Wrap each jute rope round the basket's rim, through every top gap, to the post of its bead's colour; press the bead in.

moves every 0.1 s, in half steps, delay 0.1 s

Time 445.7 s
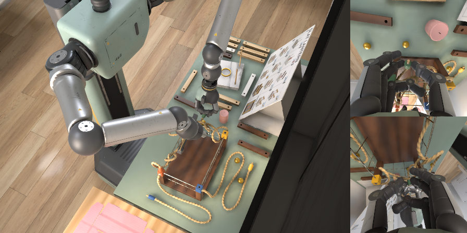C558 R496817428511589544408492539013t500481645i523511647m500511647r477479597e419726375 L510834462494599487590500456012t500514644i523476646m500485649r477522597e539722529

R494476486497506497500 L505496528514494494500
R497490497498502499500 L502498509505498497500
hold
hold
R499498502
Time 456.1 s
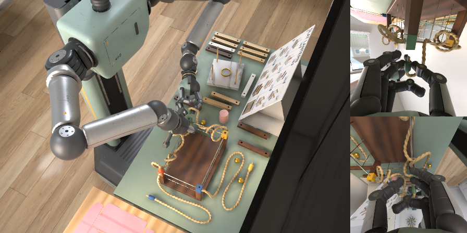C558 R486817433519590540409500542013t500481645i523511647m500511647r477479597e409727371 L493823455500508400600505500011t500514644i523476646m500486649r477522597e531782581

hold
R498498501 L498500501
hold
R495498503502500501500
R489498511507500498500
R480498519512500495500
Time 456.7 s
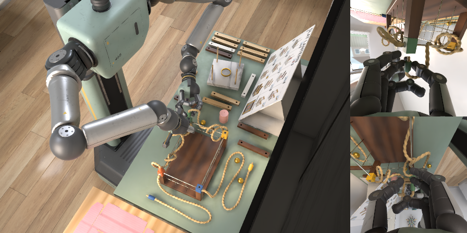C558 R486817433519590540409500542013t500481645i523511647m500511647r477479597e409727371 L492824453500508400600505500011t500514644i523476646m500486649r477522597e531783579

R475498522515500492500
R475498522514498494500
R486498513
R496498505502500499500
hold
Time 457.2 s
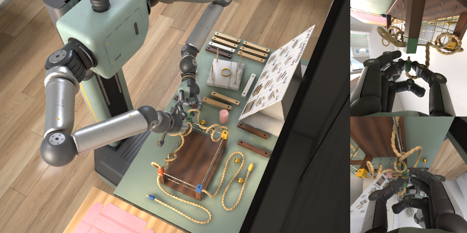C558 R481816438522584549409500542013t500481645i523511647m500511647r477479597e401732369 L492824453500508400600505500011t500514644i523476646m500486649r477522597e531783579

hold
L497506497497500497500
L495512495493500494500
hold
L498502499
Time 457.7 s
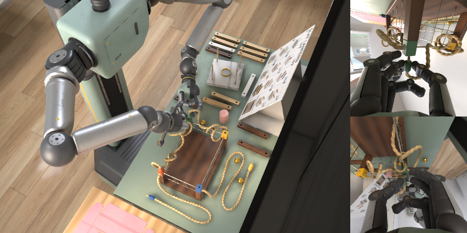C558 R482816438523584549409500542013t500481645i523511647m500511647r477479597e401732369 L492826452500505400600503500011t500514644i523476646m500486649r477522597e530786577

hold
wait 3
L498500499
L498502499
L498504499
L498504499
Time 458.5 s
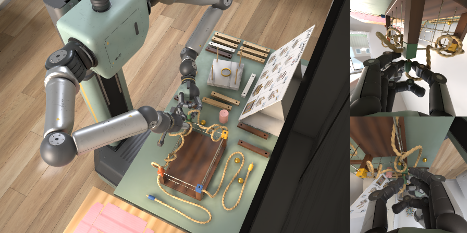C558 R482816438523584549409500542013t500481645i523511647m500511647r477479597e401732369 L492827452500505400600503500011t500514644i523476646m500486649r477522597e530786577

hold
hold
hold
L498504501
L498506501
hold
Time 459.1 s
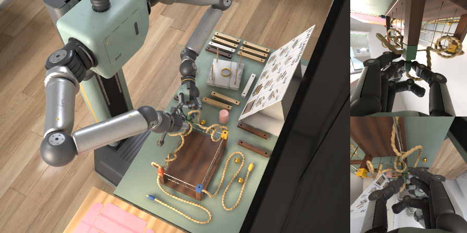C558 R482816438523584549409500542013t500481645i523511647m500511647r477479597e401732369 L492828452500505400600503500011t500514644i523476646m500486649r477522597e530787576

L500500500
hold
hold
hold
hold
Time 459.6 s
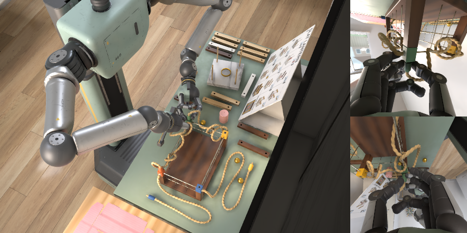C558 R482816438523584549409500542013t500481645i523511647m500511647r477479597e401732369 L492828452500505400600503500011t500514644i523475646m500486649r477522597e530787576

hold
hold
hold
L498500499
L498504499
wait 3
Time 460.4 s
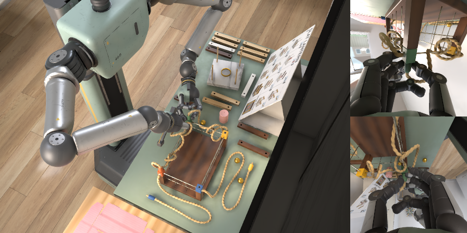C558 R482816438523584549409500542013t500481645i523511647m500511647r477479597e401732369 L492829452500505400600503500011t500514644i523475646m500486649r477522597e530787576

Rt500503500i500508500m500505500
hold
hold
hold
hold
hold
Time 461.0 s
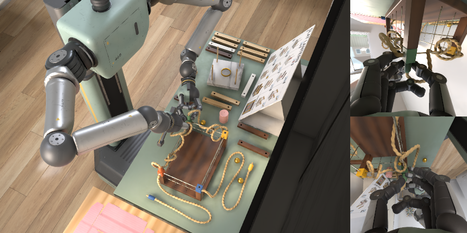C558 R482816438523584549409500542015t500484645i523519647m500516647r477479597e401732369 L492829452500505400600503500011t500514644i523475646m500486649r477522597e530787576

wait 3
R506494516489528516500e542476514
R515490529477556529500e585450530
R521488537472564534500 Lt500502501
R523488537472566536500 Lt500504502
R522488535472568536500 Lt500505502
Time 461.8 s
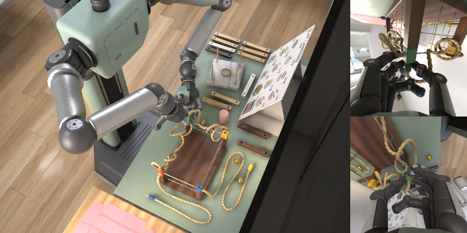C558 R485815443519594527432492573015t500484645i523519647m500516647r477479597e416724374 L492829452500505400600503500011t500516645i523475646m500487649r477522597e530787576

R522488533472566534500
R518492532475560530500e605466595 Lt500501501
R517498528480552528500e584480585 Lt500499499
R514510516487532517500 Lt500497499
R511522505
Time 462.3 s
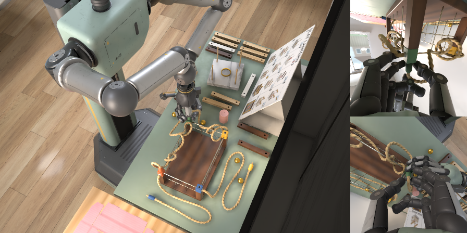C558 R490814451497600500481499598015t500484645i523519647m500516647r477479597e446714397 L491829452500505400600503500013t500519646i523475646m500488648r477522597e530788576

R506528500500502500500 Lt500497499
R504526499 Lt500496498
R502514501 Lt500494497
R499506502 Lt500492497
Lt500491496
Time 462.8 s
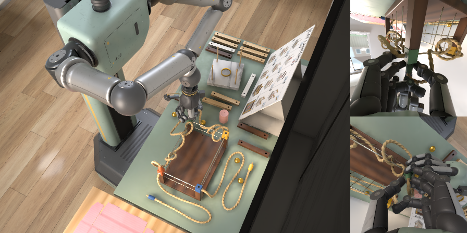C558 R492819451496600499483500599013t500484645i523519647m500514646r477479597e451717400 L492829452500505400600503500011t500518645i523475646m500489648r477522597e530788576

Lt500490496
hold
hold
R498500501
hold
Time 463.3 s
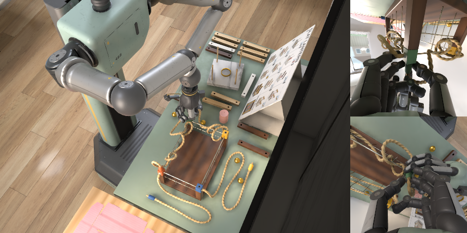C558 R492819451496600500483500599012t500484645i523519647m500513646r477479597e451717400 L492829452500505400600503500010t500515644i523475646m500488648r477522597e530788576

hold
L498498499
hold
hold
hold
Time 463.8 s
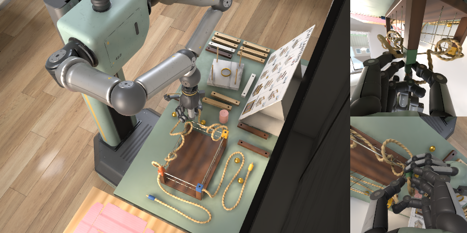C558 R492819451496600500483500599012t500484645i523519647m500513646r477479597e451717400 L492829452500505400600503500010t500514644i523475646m500487649r477522596e530788576

hold
hold
hold
hold
hold
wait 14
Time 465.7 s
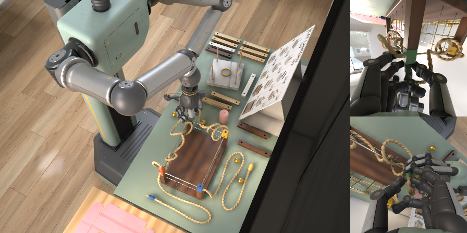C558 R492819451496600500483500599012t500484645i523519647m500513646r477479597e451717400 L492829452500505400600503500010t500514644i523475646m500487649r477522596e530788576

hold
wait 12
Rt500507500m500491498
hold
hold
hold
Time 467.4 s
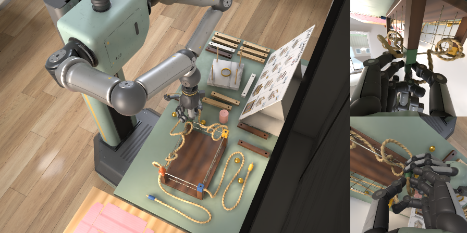C558 R492820451496600500483500599003t500488645i523519647m500509645r477479597e451718400 L492829452500505400600503500010t500514644i523475646m500487649r477522597e530788576

hold
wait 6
R497500497
hold
hold
hold
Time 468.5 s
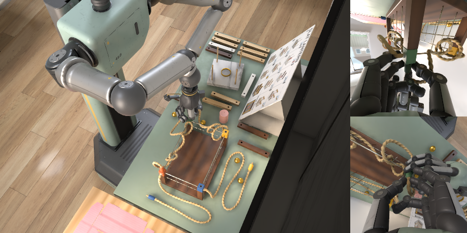C558 R492820451496600500483500599003t500488645i523519647m500509646r477479597e451717400 L492829452500505400600503500010t500514644i523475646m500487649r477522597e530787576

hold
hold
hold
hold
hold
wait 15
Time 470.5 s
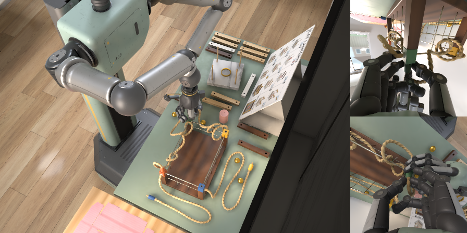C558 R492820451496600499483500599003t500488645i523519647m500509646r477479597e451717400 L492829452500505400600503500010t500514644i523475646m500487649r477522597e530788576

hold
hold
hold
hold
hold
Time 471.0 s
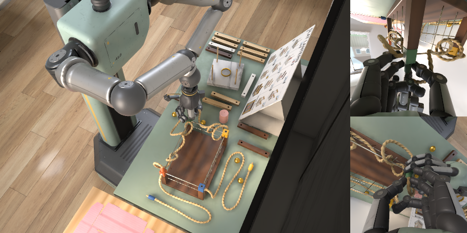C558 R492820451496600499483500599003t500488645i523519647m500509646r477479597e451717400 L492829452500505400600503500010t500514644i523475646m500487649r477522597e530788576

hold
hold
hold
hold
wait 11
Lt500505500m500500499
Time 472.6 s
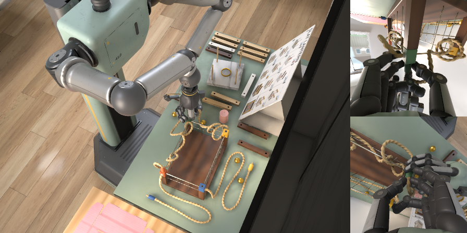C558 R492820451496600499483500599003t500488645i523519647m500509646r477479597e451717400 L492829452500505400600503500010t500514644i523475646m500487649r477522597e530788576

Lt500509500m500493500
Lt500509499m500494500
Lt500508500m500493500
Lt500502500m500498499
Lt500499501
hold
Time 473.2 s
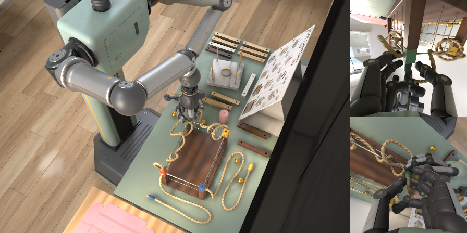C558 R492820451496600499483500599003t500488645i523519647m500509646r477479597e451717400 L492829452500505400600503500024t500522644i523475646m500480648r477522597e530787576

Lt500498501m500500499
Lt500499501m500500499
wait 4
L496498499
hold
hold
hold
L496500522
L497498543
L496490551
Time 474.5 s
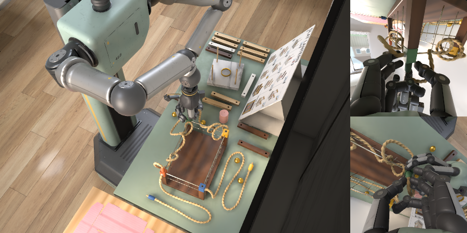C558 R492820451496600500483500599003t500488645i523519647m500509646r477479597e451717400 L492829455500505400600503500023t500521645i523474647m500481647r477522597e529786580

L497482549e497470541
L497470547e493466548
L497466541e485468556
L497476526e483482539
hold
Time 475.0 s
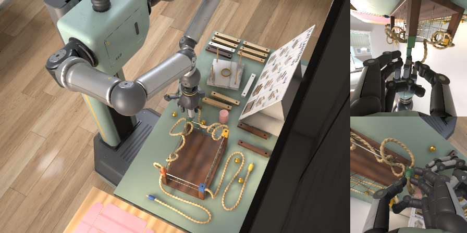C558 R492820451496600499483500599003t500488645i523519647m500509646r477479597e451717400 L492823466500505400600503500023t500521645i523475646m500481647r477522597e527780591

R498500499 L498498499
hold
hold
R496506501
R496514499
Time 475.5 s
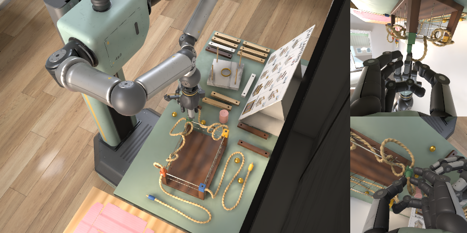C558 R492820451496600499483500599003t500488646i523519647m500509646r477479597e451718400 L492822467500505400600503500023t500521645i523475646m500481647r477522597e526779593

R496518499
R496520499t500503499m500494499
R496516499t500506498m500489497
Rt500508497m500486496
Rt500511496
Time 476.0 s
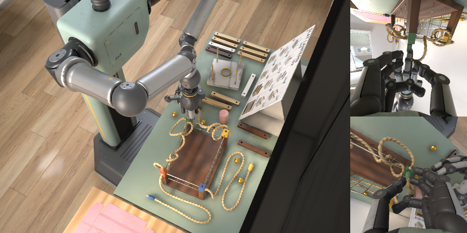C558 R493822451497600499483500599004t500487646i523519647m500510646r477479597e451719400 L492822467500505400600503500023t500521645i523475646m500481647r477522597e526779593

Rt500513495m500485495
Rt500516495m500484494
R494518498
R494522498
R492522498t500502498m500493497
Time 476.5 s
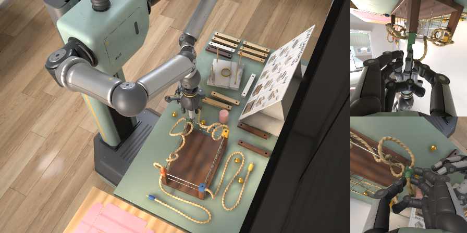C558 R493822451497600499483500599003t500489646i523519647m500510646r477479597e451719400 L492822467500505400600503500023t500521645i523475646m500481647r477522597e526779593

Rt500504498m500488495
Rt500505496m500484492
Rt500508496m500483493
Rt500511495
R493518496t500515495m500485494
R493520496
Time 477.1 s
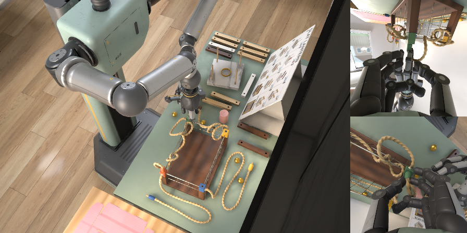C558 R493823452497600500483500599004t500488645i523519647m500510645r477479597e452720400 L492822468500505400600503500023t500521645i523475646m500481647r477522597e526779593

R492522498
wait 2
R490512499
R490504499
R490496499
R490490499
R492492500t500501500m500492498
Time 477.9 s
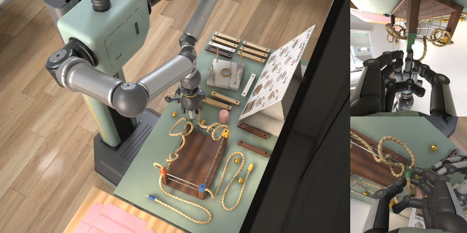C558 R493822451497600500483500599002t500491645i523519647m500510646r477479597e451719400 L492822467500505400600503500023t500521645i523475646m500481647r477522597e526779593

Rm500487496
Rt500496502m500484494
Rt500496501m500483492
Rt500497501m500481490
R497496495t500499500
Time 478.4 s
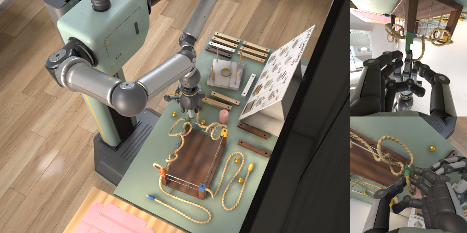C558 R492821452496600500483500599000t500489646i523519647m500506646r477479597e451719400 L492822468500505400600503500023t500521645i523475646m500481647r477522597e526779593

R495494495t500502499m500486491
R497494497m500494496
Rt500504499m500501500
Rt500504499m500504501
Rt500504499m500503501
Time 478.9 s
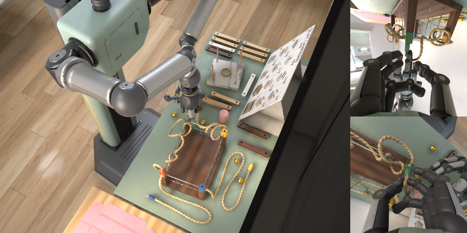C558 R492820451496600500483500599000t500486646i523519647m500501643r477479597e451718400 L492822467500505400600503500023t500521645i523475646m500481647r477522597e526779593

Rm500502501
hold
hold
hold
Rt500497499m500505502
Rt500495499m500512502
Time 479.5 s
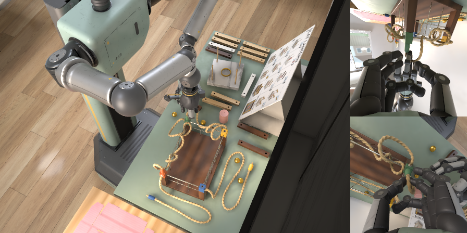C558 R493820451496600499483500599000t500489646i523519647m500504644r477479597e451718400 L492822467500505400600503500023t500521645i523475646m500481647r477522597e526779593

hold
hold
hold
hold
hold
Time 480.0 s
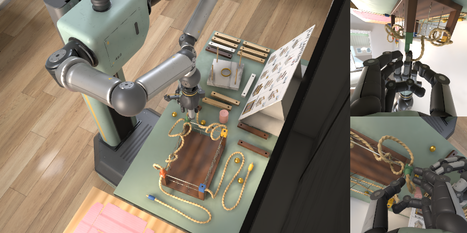C558 R492820451496600499483500599015t500484645i523519647m500516646r477479597e451718400 L492822467500505400600503500023t500521645i523475646m500481647r477522597e526779593

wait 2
R488500499
R482504497
R487510496
R492514498
R496510501
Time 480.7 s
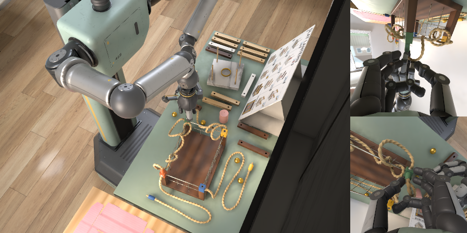C558 R490822451496600499483500599015t500484645i523519647m500516646r477479597e450719399 L492822467500505400600503500023t500521645i523475646m500481647r477522597e526779593

hold
hold
R496500499
Rt500501500e501496504
R498508499t500502501
R499514502t500503501
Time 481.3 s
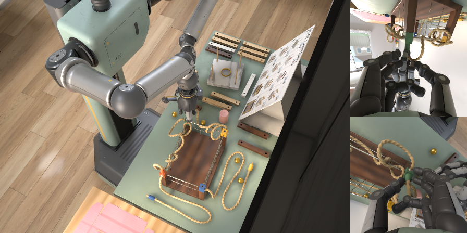C558 R490823451496600499483500599015t500483645i523519647m500516646r477479597e450719399 L492822467500505400600503500023t500521645i523475646m500481647r477522597e526779593

hold
Rt500504499
Rt500504498
Rt500504496
Rt500504496m500490499
Rt500504496m500488498
Rt500504496
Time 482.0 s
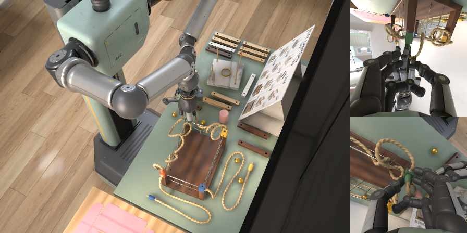C558 R490825451496600499483500599014t500484645i523519647m500515646r477479597e451720399 L492822467500505400600503500023t500521645i523475646m500481647r477522597e526779593

R496498499t500505497m500484495
Rt500507499
Rt500509500
Rt500511501
Rt500512500
Rt500512499
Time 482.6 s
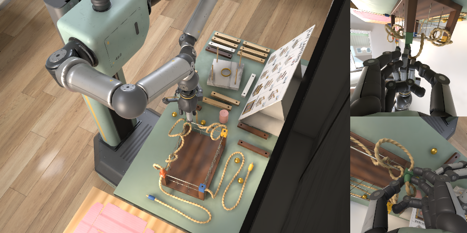C558 R490824451496600500483500599010t500483646i523519647m500512648r477479597e451720399 L492822467500505400600503500023t500521645i523475646m500481647r477522597e526779593

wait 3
R496498501
R496494501
hold
hold
Rt500498498i500504500m500489496
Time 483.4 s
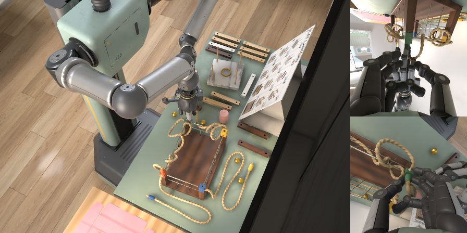C558 R490824451496600499483500599010t500484648i523519647m500513648r477479597e451720399 L492822467500505400600503500023t500521645i523475646m500481647r477522597e526779593

Rt500482498i500505499m500509500
R498496499t500485497i500505500m500511500
Rt500483497m500511499
Rt500496499m500506499
Rt500505500m500500499
